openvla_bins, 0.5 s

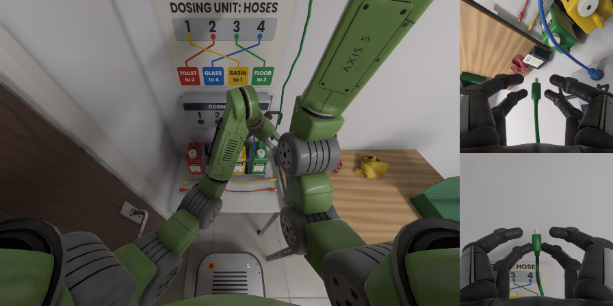R 148 -426 209, -6 -90 44, 100 -5 4, 37, tips 18 -27 131, 18 27 131, -18 15 144, -18 -14 144. L 150 -58 587, 48 24 84, -55 -67 51, 37, tips 18 26 131, 18 -26 131, -18 -23 146, -18 23 146. Base. Head 0 52. Camera 841, 0 -61 -79

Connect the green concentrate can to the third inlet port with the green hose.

128 128 128 128 128 128 75 128 128 128 128 128 128 128 128 128 128 128 128 131 127 130 130 129 127 74 128 128 128 128 128 128 128 128 128 128 128 128 128 128 128 128 128
